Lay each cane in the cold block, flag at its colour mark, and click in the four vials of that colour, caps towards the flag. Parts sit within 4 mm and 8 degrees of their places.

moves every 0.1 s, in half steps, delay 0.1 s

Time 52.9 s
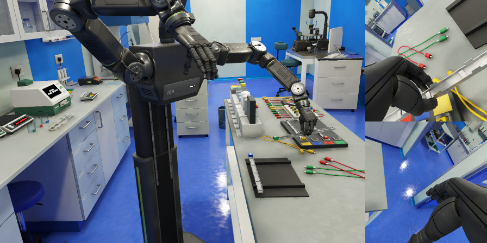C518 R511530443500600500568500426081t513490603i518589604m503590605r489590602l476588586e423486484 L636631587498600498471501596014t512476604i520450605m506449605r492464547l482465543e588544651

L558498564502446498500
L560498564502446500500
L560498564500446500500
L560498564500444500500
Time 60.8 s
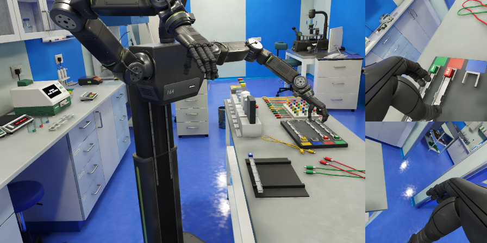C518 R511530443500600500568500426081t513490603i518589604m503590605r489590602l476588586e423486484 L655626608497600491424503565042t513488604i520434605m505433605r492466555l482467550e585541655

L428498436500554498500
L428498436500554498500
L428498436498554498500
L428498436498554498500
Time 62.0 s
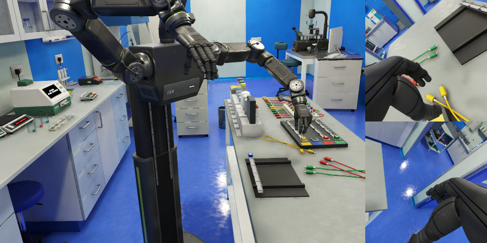C518 R511530443500600500568500426081t513490603i518589604m503590605r489590602l476588586e423486484 L625626580495600495496505600042t513488604i520434605m505433605r492466555l482467550e587543652

L430498438500554498500
L428498436500554496500e526514462
L428498436500554496500e526512458
L428496436500554498500e528510452
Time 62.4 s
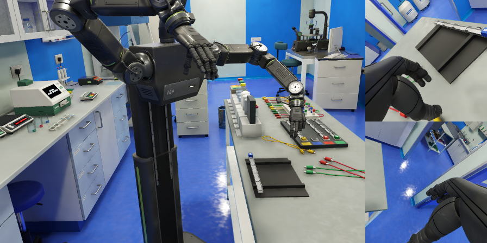C518 R511530443500600500568500426081t513490603i518589604m503590605r489590602l476588586e423486484 L613626569495600496528505596042t513488604i520434605m505433605r492466555l482467550e591546646

L430496438500554498500
L430498438500554498500
L430498438500554498500
L428498438500554498500
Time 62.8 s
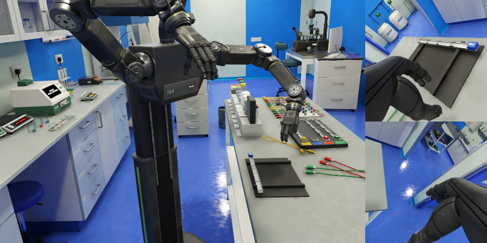C518 R511530443500600500568500426081t513490603i518589604m503590605r489590602l476588586e423486484 L604626561495600498551504586042t513488604i520434605m505433605r492466555l482467550e594547641

L428498438498552498500
L428498438498552498500
L428498436498552498500
L428498438500554496500e522514414
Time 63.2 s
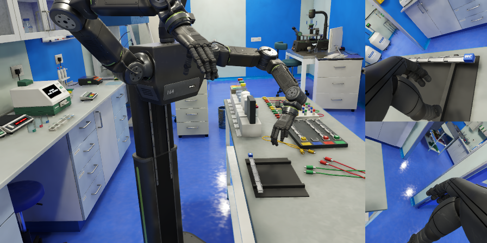C518 R511530443500600500568500426081t513490603i518589604m503590605r489590602l476588586e423486484 L592626550496600498575504566042t513488604i520434605m505433605r492466555l482467550e599551628

L428498438500554496500e520512408
L430498438500554496500
L430498438500554498500
L430498438500554498500
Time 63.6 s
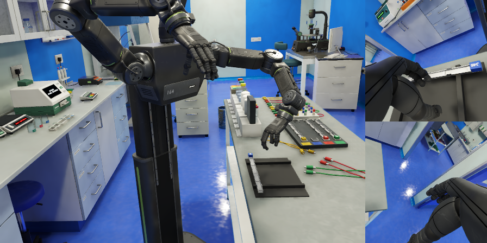C518 R511530443500600500568500426081t513490603i518589604m503590605r489590602l476588586e423486484 L581626540498600500591502542042t513488604i520434605m505433605r492466555l482467550e601553615

L428500438500554498500
L428502438498554498500e496512392
L430512440498552498500
L434526442498552498500
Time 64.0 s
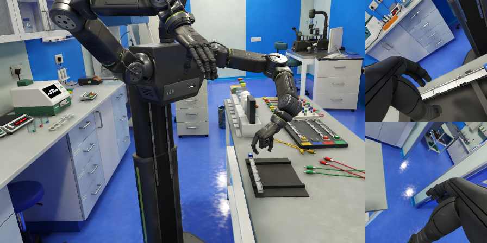C518 R511530443500600500568500426081t513490603i518589604m503590605r489590602l476588586e423486484 L572626531499600500598501518042t513488604i520434605m505433605r492466555l482467550e601555603

L446546454500544498500
L464568470500530498500
L480566486
L492546498
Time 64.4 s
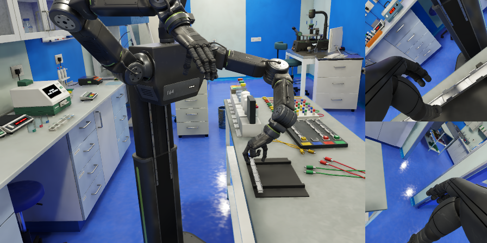C518 R511530442500600500568500426081t513490603i518589604m503590605r489590602l476588586e423486484 L564635524500600501600500495042t513488604i520434605m505433605r492466555l482467550e598561586

hold
hold
L500502502
hold
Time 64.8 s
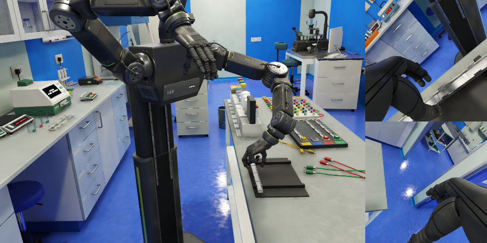C518 R511530443500600500568500426081t513490603i518589604m503590605r489590602l476588586e423486484 L564638524500600500600500494042t513488604i520434605m505433605r492466555l482467550e597562585

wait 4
L500500504
hold
L500500504
hold
hold
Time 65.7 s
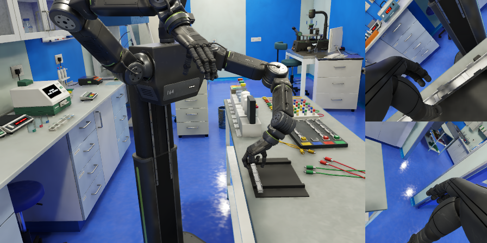C518 R511530443500600500568500426081t513490603i518589604m503590605r489590602l476588586e423486484 L564638524500600500600500494042t513488604i520434605m505433605r492466555l482467550e597563586

L500516504t500497500i500503500m501504500
L500530504t500492500i500509500m501509500
L498538504t500489500i500512500m500512500
L500534502t500489500i499512500m500512500
L498522502t500491500i499506500m500506500
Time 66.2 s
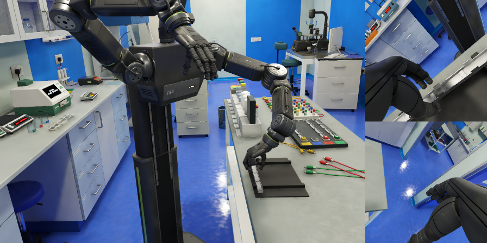C518 R511530443500600500568500426081t513490603i518589604m503590605r489590602l476588586e423486484 L564642524500600500600500494024t513480605i520443605m505443606r492466555l482467550e596565585

Lt500497500i500504500m500504500
Lt500501500i500501500
Lt500497499i500504499m500504499r500500499
Lt501491497i499505498m500505498r500500497l500500498
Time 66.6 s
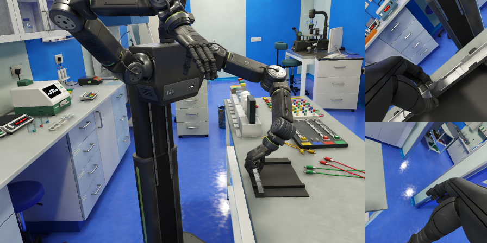C518 R511530443500600500568500426081t513490603i518589604m503590605r489590602l476588586e423486484 L564644524500600500600500494016t513476605i520448606m505448606r492466555l482467550e595566585

Lt501490497
Lt501489497i499506499m499506498
Lr500500498l501500498
L500496502r500500498
L500476502m500505498r500500498l501500498e506482500
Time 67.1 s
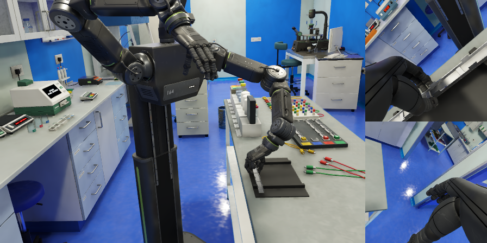C518 R511530443500600500568500426081t513490603i518589604m503590605r489590602l476588586e423486484 L564644524500600500600500494014t513475604i520449606m505449605r492466552l482467547e595566585

L502454504500498500500e512472508
L508434512500484500500r500500498l500500498e522458532
L518428524500470500500e528454560
L530438540500456500500
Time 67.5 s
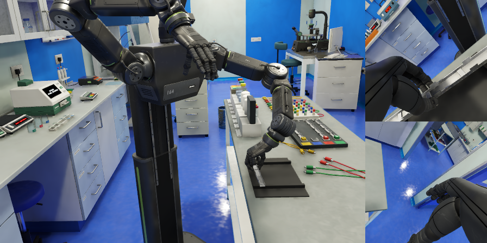C518 R511530442500600500568500426081t513490603i518589604m503590605r489590602l476588586e423486484 L565638525500600500600500498014t513475604i520449606m505449605r492466550l483467545e598561589

L540458552500450502500r499499498l500499499
L546476560500446502500
L550490564500446502500
L552496566500446500500
